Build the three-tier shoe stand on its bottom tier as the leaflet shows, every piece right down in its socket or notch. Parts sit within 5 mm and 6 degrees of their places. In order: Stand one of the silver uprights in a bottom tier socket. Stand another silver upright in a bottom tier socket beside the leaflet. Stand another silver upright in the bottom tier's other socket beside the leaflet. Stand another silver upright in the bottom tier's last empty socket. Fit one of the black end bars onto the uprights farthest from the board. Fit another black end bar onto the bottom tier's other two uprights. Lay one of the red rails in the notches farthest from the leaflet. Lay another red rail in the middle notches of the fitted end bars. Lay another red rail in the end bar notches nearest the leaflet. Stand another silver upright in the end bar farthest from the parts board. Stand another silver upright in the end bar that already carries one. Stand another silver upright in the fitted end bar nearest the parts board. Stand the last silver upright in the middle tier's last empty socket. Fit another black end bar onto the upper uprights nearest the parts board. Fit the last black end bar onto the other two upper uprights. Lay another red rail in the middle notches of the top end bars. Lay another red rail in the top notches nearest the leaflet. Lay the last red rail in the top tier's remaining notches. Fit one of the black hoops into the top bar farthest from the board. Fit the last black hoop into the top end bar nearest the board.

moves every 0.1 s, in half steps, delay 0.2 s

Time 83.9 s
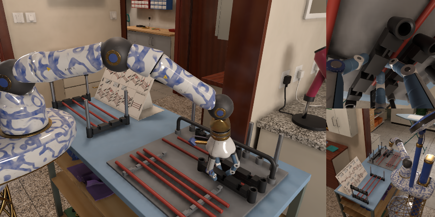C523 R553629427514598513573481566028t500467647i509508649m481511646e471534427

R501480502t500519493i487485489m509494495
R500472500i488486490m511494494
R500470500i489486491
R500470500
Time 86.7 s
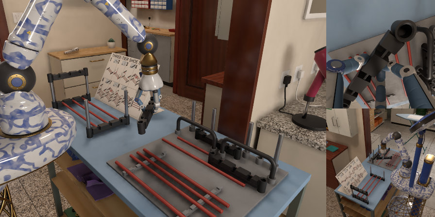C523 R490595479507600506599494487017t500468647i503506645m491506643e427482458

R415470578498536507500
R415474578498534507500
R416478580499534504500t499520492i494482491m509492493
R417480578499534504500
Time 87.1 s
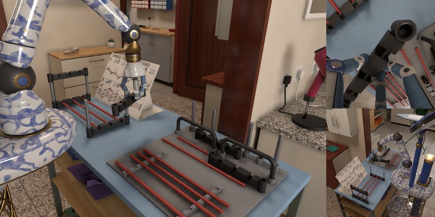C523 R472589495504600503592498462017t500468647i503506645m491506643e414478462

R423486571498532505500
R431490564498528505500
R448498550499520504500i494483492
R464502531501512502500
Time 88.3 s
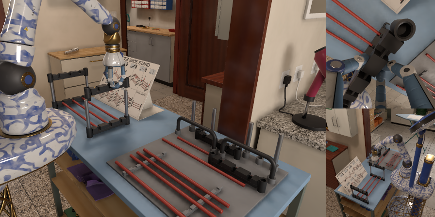C523 R448585517500600500575500434017t500468647i503505645m491505642e404477467

R494504494
R497508497
R500510500
R500510500
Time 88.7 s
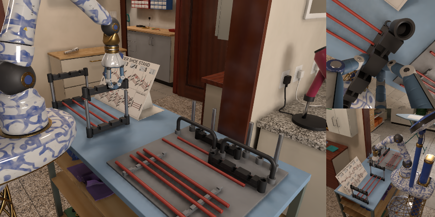C523 R447586515498600501573502431017t500467647i504505645m491505642e403477465

R500510500
R499512498
R499512498i495484493m507490493
R500512500
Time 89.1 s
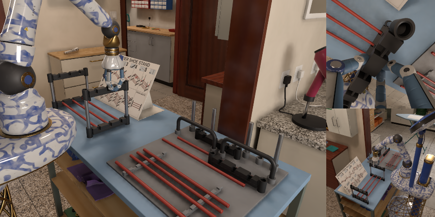C523 R447588515498600501573502431017t500467647i504505645m492505642e404477467

R500510500
R500510500
R500510500
R502510499
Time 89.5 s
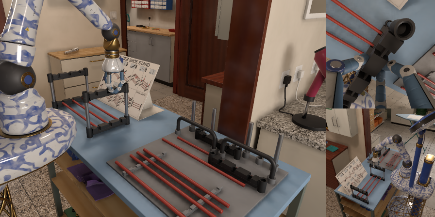C523 R447591515498600501573502431017t500467647i504505645m491505642e405478468

R502510499
R500506500
R500502500i495485494
hold
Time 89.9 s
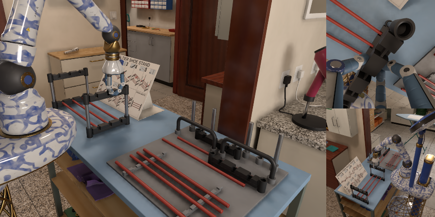C523 R447593515498600501573502431017t500467647i504505645m491505642e405479469

hold
Rt500512496i496494497m504494497
Rt500501500i500499500m500499500
Rt500499500i501500500m499500500
Rt500499500i502500500m499501500
Rt500499500i502501500m498501500
Rt500498500i503501500m498501500
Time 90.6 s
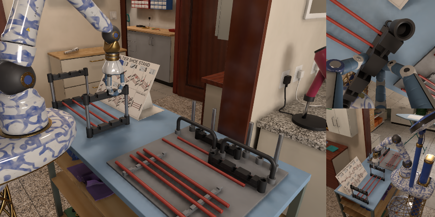C523 R447593515498600501573502431020t500465647i504506646m490506643e405479469

Rt500493499i513505500m488507502
Rt500487499i523510500m482510503
Rt500491499i524511501m482510503
Rt500498500m488507502
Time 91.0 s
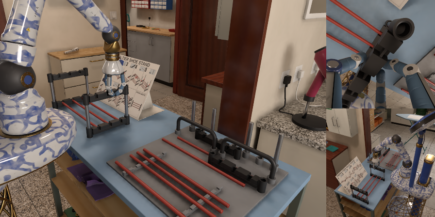C523 R447593515498600501573502431032t500460647i511509646m484509644e406479469

Rt500503500
Rt500505500m497502501
Rt500505500
Rt500505500
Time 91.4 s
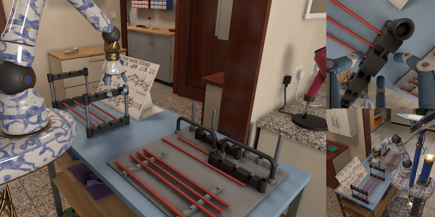C523 R447593515498600501573502431061t500456646i531518646m470518646e406479469

Rt500505500
hold
R500492500
R500472500
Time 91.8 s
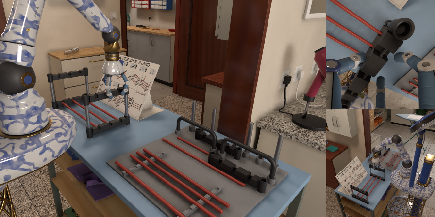C523 R447593515498600501573502431058t500462646i532519646m469518647e406479469

R504456494t500504500i496497500m505497500
R511450483502496499500t500510500i491495500m509494500
R527458463502486499500t500512500i490494500m510494500
R547470435501474497500t500501500i498499500m502499500
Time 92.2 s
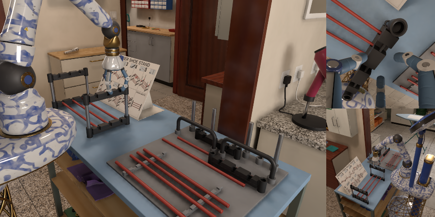C523 R448587514498600501573502431054t500465646i530517647m471517647e404477467

R560486416499466498500t500506498i491495497m509495497
R565498406499460498500t500504500i497498500m503499500
R563508406501460496500t500506499i493496498m507496498
R560518405501462496500t500499501i502501501m499501501
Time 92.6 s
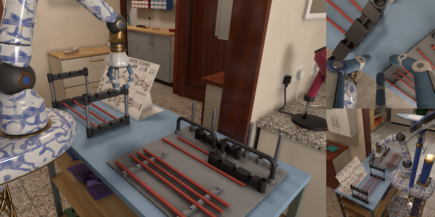C523 R458582500500600503585502447034t500473646i521512646m479512646e404475458

R556526404501462496500t500501500i499499500m502499500
R554534405499460496500t500506498i492496497m508495497
R552540406499458496500t500501500i499500500m500499500
R550546406499460496500t500499501i502501501m497502501
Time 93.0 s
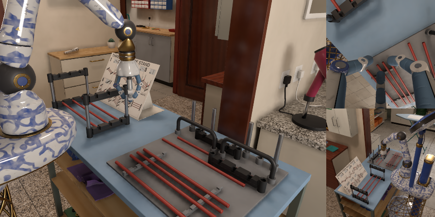C523 R471586481502600505596500473029t500476646i519511646m482511646e409475454

R546548408500462494500
R544552406500462494500
R542554409498462494500e561524487
R542556409498462494500e567528481
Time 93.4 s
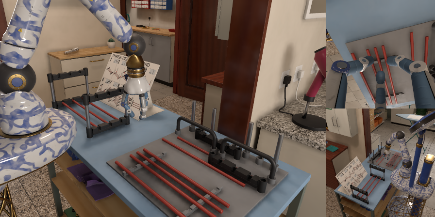C523 R481596462503600506600497501029t500477646i519511646m481511646e419478453

R542556409498462494500m499500500
R542554409498462494500
R543554411498462494500
R544554408498462494500
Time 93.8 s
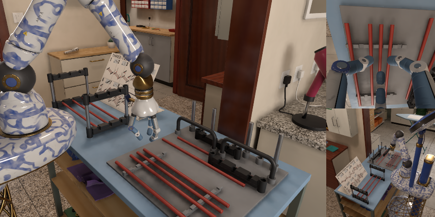C523 R490608443505600507596493528030t500477647i520511646m480512646e433483448

R545550410500462494500
R543546415500462494500
R535538431497466492500
R523526458498472494500
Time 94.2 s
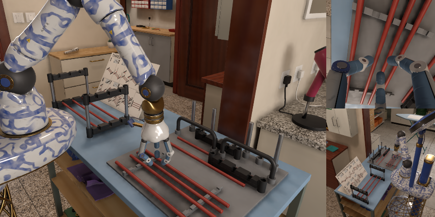C523 R500619424507599508584490553031t500477647i520511646m480512646e446492435

R514514480499482496500
R506504494
R501500497499498498500
hold
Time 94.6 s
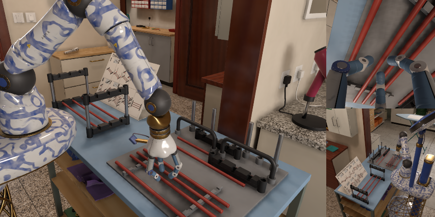C523 R505624416509599509574488567031t500477647i520511646m480512646e451498426

hold
R510516509503500497500
R519534517505500496500
R517540513
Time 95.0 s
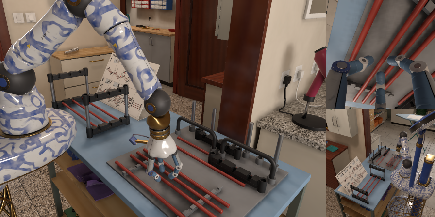C523 R505624416509599509573487567031t500477647i520511646m480512646e451498425

R511534507
R503520503
hold
hold
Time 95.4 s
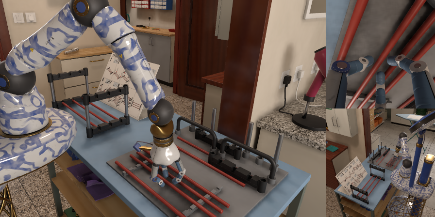C523 R508632418510599511573485567031t500477647i520511646m480512646e455504423

Rt500503500i499499500m502499500
Rt500505500i497498500m504498500
Rt500505500
Rt500505500i496498500m504498500
Rt500505500i496498500m504498500
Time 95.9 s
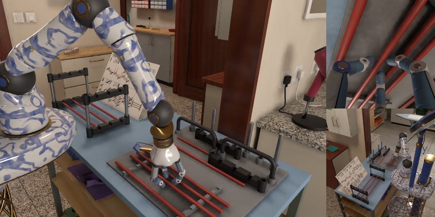C523 R508632418511599511573485567027t500479647i519511646m481511646e456504423

Rt500505500m504498500
Rt500500499i496498500m504497500
Rt500499499i496497500m505497500
Ri496497500m505496500
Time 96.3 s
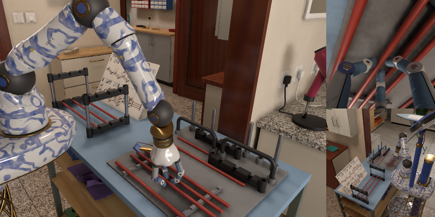C523 R508632418511599511573485567019t500484647i515509647m485509647e456504423

Ri495497500m500499500
Ri495496500m499500499
Ri495496499
Rt500501500i494496499
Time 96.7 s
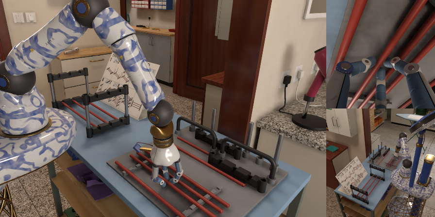C523 R508632418511599511573485567015t500482647i512508647m489507648e456504423

Rm500499500
Rt500507497i491494494m508495496
Rt500512494i486490489m515491492
R500498500t500516492i482487485m518489488
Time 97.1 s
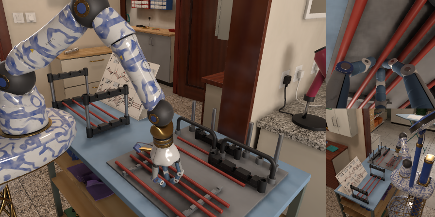C523 R508632418511599511573485567013t500481647i508506648m487508647e456504423

R500488500i485488488m514491491
R497478499t500516492i486489489m514491490
R498474501i486489490
R500472500i487489490
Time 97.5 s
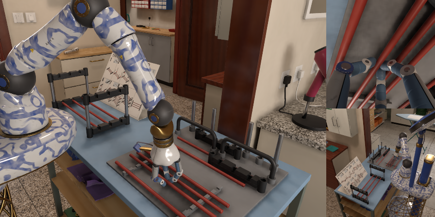C523 R508631418511599511573485567006t500482646i504505645m493505644e455504423

R500470500
R500474500
R500484500
hold
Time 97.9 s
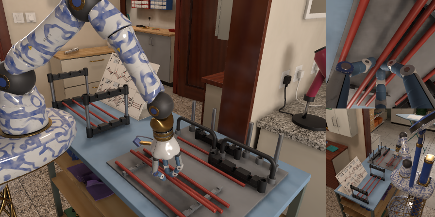C523 R508625418511599511573485567006t500482646i504505645m493505644e452500424

R500498500
hold
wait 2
R499480515i488489491
R496456531
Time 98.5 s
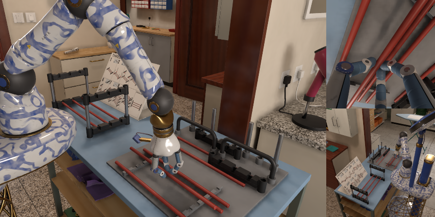C523 R508623418511599511573485567006t500482646i504505645m493505644e451499425

R489436555499500503500
R483428572
R479426586499500503500
R476430589499500503500
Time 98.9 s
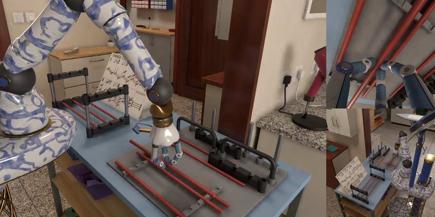C523 R507616424510599510573485567006t500482646i504505645m493505644e447494430

R470434591
R466438590499500503500
R460442592
R458446593499500504500t500517491i489488491
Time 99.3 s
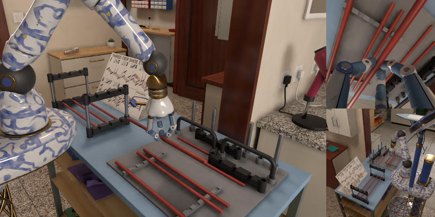C523 R502601442509599509573487567006t500482646i504505645m493505644e436484440

R454450594
R450454594
R446460593501498504500
R443462592
